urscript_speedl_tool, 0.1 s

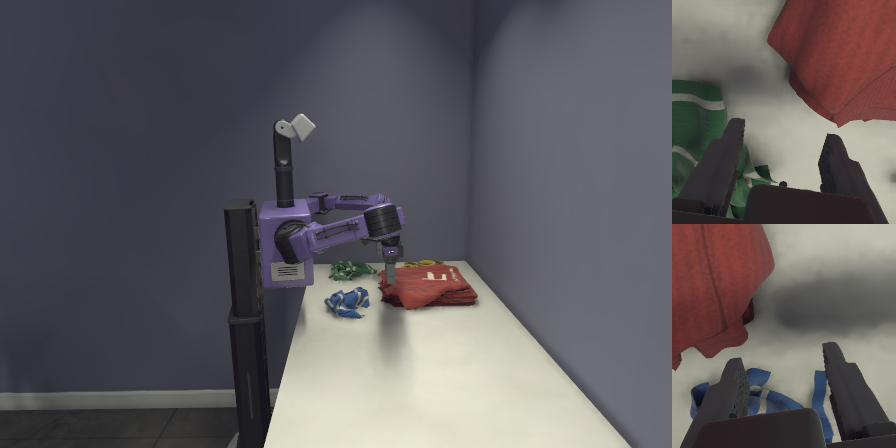R 176 524 1509, -1 100 -1, -2 -1 -100, 57. L 174 524 1854, -1 100 0, -2 0 -100, 58. Base. Camera 1456, -1 21 98, 100 3 0

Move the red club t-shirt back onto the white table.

speedl(in_tool([-0.007, 0.000, 0.012, 0.00, 0.00, 0.00]), a=5) # right
rq_move(100) # right
speedl(in_tool([-0.003, -0.006, 0.007, 0.00, 0.00, 0.00]), a=5) # left
rq_move(99) # left
set_base([0.000, 0.000, 0.00])
